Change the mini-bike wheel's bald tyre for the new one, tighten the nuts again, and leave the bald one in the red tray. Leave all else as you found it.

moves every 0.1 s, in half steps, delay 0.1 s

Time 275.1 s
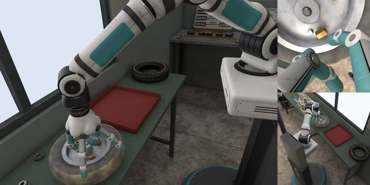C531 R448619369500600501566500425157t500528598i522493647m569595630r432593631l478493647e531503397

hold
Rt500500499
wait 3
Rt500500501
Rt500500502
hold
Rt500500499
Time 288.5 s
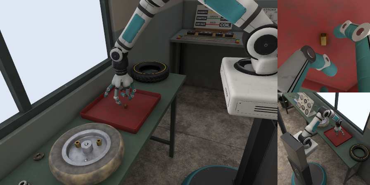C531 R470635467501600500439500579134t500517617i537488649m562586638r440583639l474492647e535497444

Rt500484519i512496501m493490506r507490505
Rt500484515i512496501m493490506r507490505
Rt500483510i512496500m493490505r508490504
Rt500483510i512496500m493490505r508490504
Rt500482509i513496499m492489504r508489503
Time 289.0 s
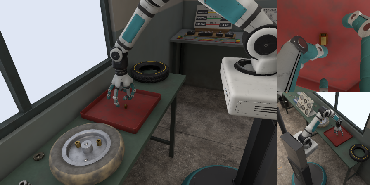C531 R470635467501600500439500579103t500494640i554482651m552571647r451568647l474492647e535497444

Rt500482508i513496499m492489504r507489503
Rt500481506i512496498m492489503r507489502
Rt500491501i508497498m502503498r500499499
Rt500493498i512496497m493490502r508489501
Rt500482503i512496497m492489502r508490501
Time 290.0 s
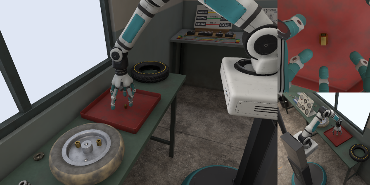C531 R470635467501600500439500579092t500442652i589471643m532543652r471540650l474492647e535497444

Rt500480496i511496493m492489498r507490497
Rt500480495i511496493m492490498r508490497
Rt500480494i511497493m493490498r507490497
Rt500481492i508498495m493490497r507490496
Rt500481491i507498495r507491496
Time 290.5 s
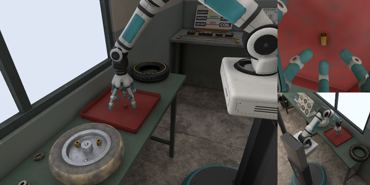C531 R470635467501600500439500579088t500410646i606466634m520528650r481525646l474492647e535497444

Rt500499501m496495498r503496501
Rt500492496i503499497m498497498r503496501
Rt500484489r507491495
Rt500482488r507491495
Rt500485488r507491494
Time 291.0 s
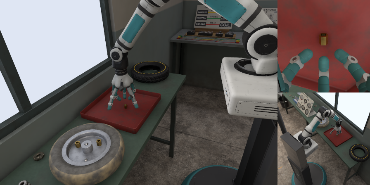C531 R470635467501600500439500579088t500389635i610464630m516521647r489515643l474492647e535497444

Rt500490491r506491494
Rt500492492r506491493
Rr506492493
Rr506492493
Rt500499499r505493492
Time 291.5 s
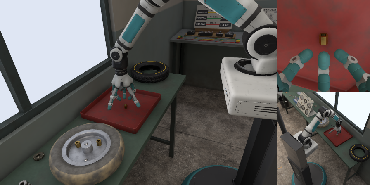C531 R470635467501600500439500579087t500375623i610465631m515521646r498502634l474492647e535497444

Rr505493492
Rr505493491
Rr505494491
Rt500501501i502499499r503495498
Rr504494491
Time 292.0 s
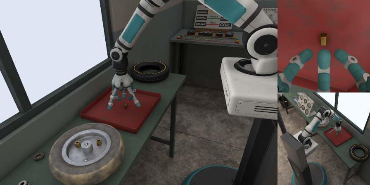C531 R470635467501600500439500579092t500374622i610465631m515521646r506492622l474492647e535497444

Rr504494490
Rt500499499r504495490
Rt500499499r504495490
Rr503496490
Rr503496491
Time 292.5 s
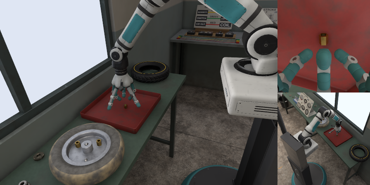C531 R470635467501600500439500579098t500374622i612464630m515521646r511485610l474492647e535497444

Rr501498493
Rr501499494
hold
Rr500500496
Rr500500496
Rr500500496
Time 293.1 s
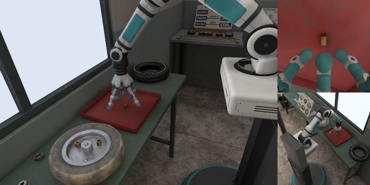C531 R470635467501600500439500579100t500374622i612464630m515521646r513482598l474492647e535497444

R502502501r499501496
R502524501r499501496
R502544501499498502500
R502548501r500500499
R501536503
R504526501
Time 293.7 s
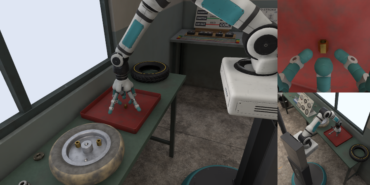C531 R470642467500600500438500579099t500374622i612464630m515521646r512483593l474492647e532502445

R502516501
R502508501
hold
hold
Rm497496501l506502500
Rl505502501
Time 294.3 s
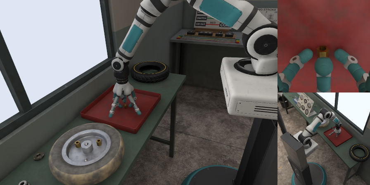C531 R470647468500600500438500579099t500374622i612464630m515521646r512483593l474491647e531505446

Rm497496500l505502500
Rm497496500l505502500
Rm497496500l505502500
Rm497496500l505502500
Rm497496500l505502500
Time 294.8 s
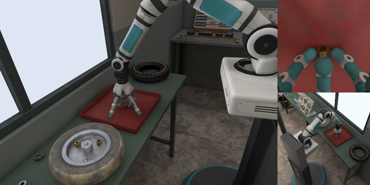C531 R470647468500600500438500579095t500374622i612464630m512516647r512483593l481494648e531505446

Rm496495499l505502500
Rm496494499l506502499
Rm495493497l507502498
hold
Rm494495497
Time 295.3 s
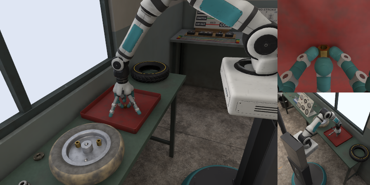C531 R470646468500600500438500579093t500374622i612464630m510513649r512483593l484494649e531505446

R503500499
R503492499m494496497
R503480499
R502462501l506504497
R504448501500504500500
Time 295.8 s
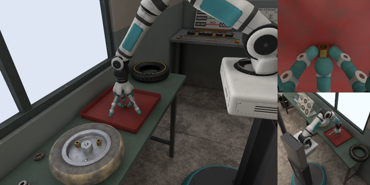C531 R470645467500600500438500579092t500374622i612464630m510512649r512483593l485494649e531503446

R505434504500514500500
R510424508500526500500
R517420517500532500500
R529422526500534500500
R541432537498534499500
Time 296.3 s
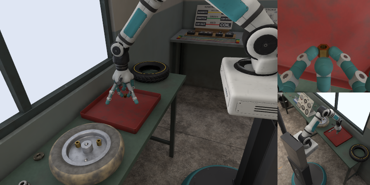C531 R471627469500600500452500588092t500374622i612464630m510512649r512483593l485494649e540492444

R548446547498534499500
R556464556500532500500
R561478560501532498500
R564488561501534498500
R564494561500534500500
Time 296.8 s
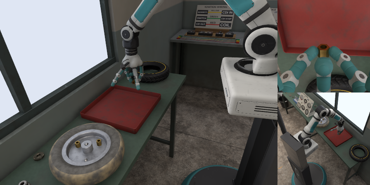C531 R484615482500600500481500598092t500374622i612464630m510512649r512483593l485494649e551483447

R564498561500534500500
R564498561501534498500
R564498561501534498500
R564498561500532500500
R564498561502532501500
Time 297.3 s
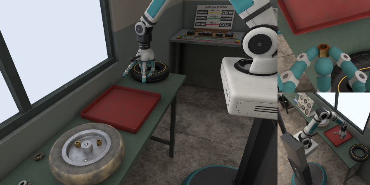C531 R501614498500600499513501599092t500374622i612464630m510512649r512483593l485494649e559481454

R564498561503534499500
R564498561501534498500
R564500561500534500500
R564500561500534500500
R565498559501534498500
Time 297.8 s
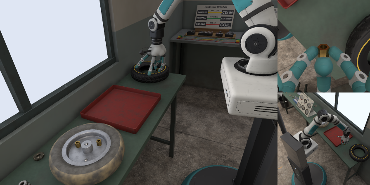C531 R518614515500600499543501590092t500374622i612464630m510512649r512483593l485494649e567480461

R563498559503532499500
R563498559502532501500
R563500559500534500500
R563506559501534498500
R559520557501534498500
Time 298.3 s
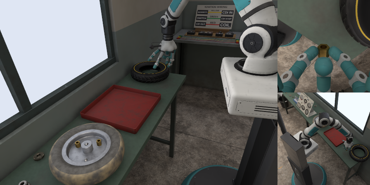C531 R535614531499600500569501573092t500374622i612464630m510512649r512483593l485494649e574482468

R554536549500532500500
R540552535502530501500
R526558523503528499500
R513552509501522498500
R506542502501516503500
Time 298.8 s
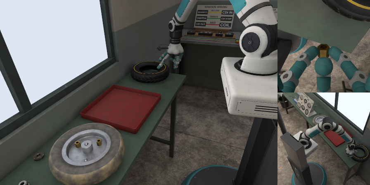C531 R547625543500600500587500549092t500374622i612464630m510512649r512483593l485494649e576489479

R503530499504510512500
R505520498505504521500
R508512497505500526500
R506508496506500528500
R506506496506500528500
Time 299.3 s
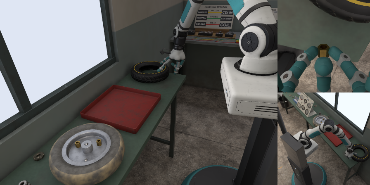C531 R548634543487599502590511542092t500374622i612464630m510512649r512483593l485494649e578492483

R507504498506500528500
R505504498504500527500
R505506498504500527500
R505506498506500528500
R506506496506500528500
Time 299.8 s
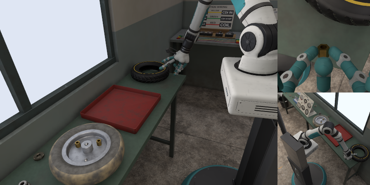C531 R548636543463593507585531543092t500374622i612464630m510512649r512483593l484494649e585492485

R505504498506500528500
R505504498506500530500
R505506498506500530500
R505508498506500528500
R505506498506500528500
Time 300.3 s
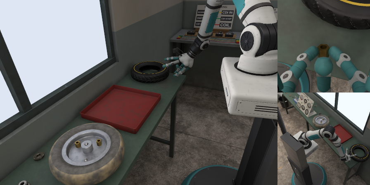C531 R549637543440580511575549545092t500374622i612464630m510512649r512483593l484494649e593497490

R505506498506500528500
R503508499506500528500
R503510497504500527500
R505510498504500527500
R505512498507500526500
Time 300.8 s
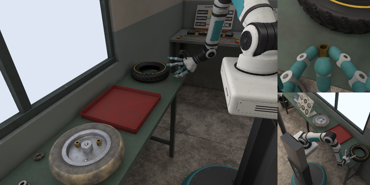C531 R549639543423561515560564548092t500374622i612464630m510512649r512483593l484494649e599506497

R503518497506500524500
R501522496504500519500
R501520498502500511500
R501516498
R501512498
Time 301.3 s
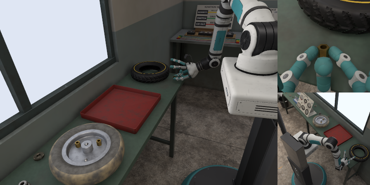C531 R550644543413545517547572550092t500374622i612464630m510512649r512483593l484494649e604518503

R499508497
R499504497
R501500498
hold
hold
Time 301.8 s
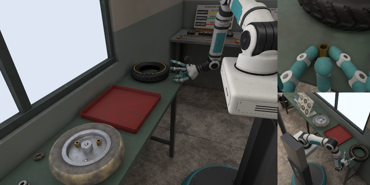C531 R550646543412545517547572550092t500374622i612464630m510512649r512483593l485494649e604520504

hold
hold
R499498497
hold
hold
R499500497
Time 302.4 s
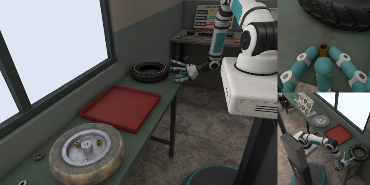C531 R550646543412545517547572550092t500374622i612464630m510512649r512483593l485494649e604520504

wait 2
Rm503504500l495499500
hold
Rm503505500l495499500
Rm503505500l495499500
Rm503505500l495499500
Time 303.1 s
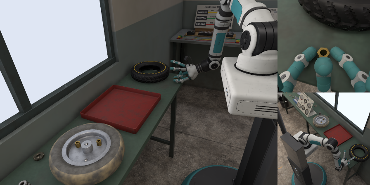C531 R550646543412545517547572550095t500374622i612464630m512515648r512483593l481493649e604520504

Rm503505500l495499500
Rm503505499l495499499
Rm503504499l495499499
Rm501502499l496499499
Rl499500498
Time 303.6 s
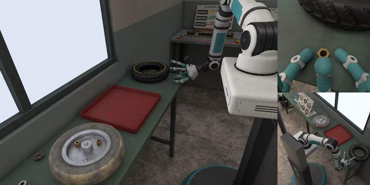C531 R550646543412545517547572550100t500374622i612464630m516522647r512483593l474492648e604520504

hold
Rl500500499
R501492498501500498500t500524519i477508515m498498499r493510528l502501500
R499462497498500493500t500541525i469510517m496495499r477532553l504501500
R499434497498500484500t500540521i469510514r477532549
R496436499495498474500t500528508i478507506m497496500l505501500
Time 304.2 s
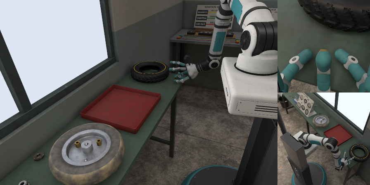C531 R550643543413547517549572550080t500394638i595469641m515521647r507490618l475492647e603516502

R496456499493498467500t500516501i485505501m497496500l504501500
R496472499492500465500t500512500i488504500l504502500
R496476499493500463500t500511500i489504500l504501500
R496476499495500464500t500511500i490503500
R496476499495500464500t500511500i489503500
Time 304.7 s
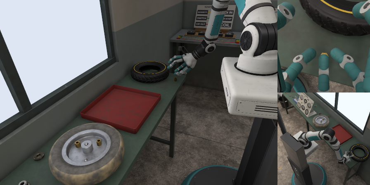C531 R549633543430571513567558546057t500429646i568478646m511516646r489515647l480494647e596497491

R496476499493500463500t500511500i489503500
R496476500493500463500t500511500i489504500
R496476500493500463500t500511500i489504500
R496478500493500463500t500511500i489504500
R496478500493500463500t500512500i489504500
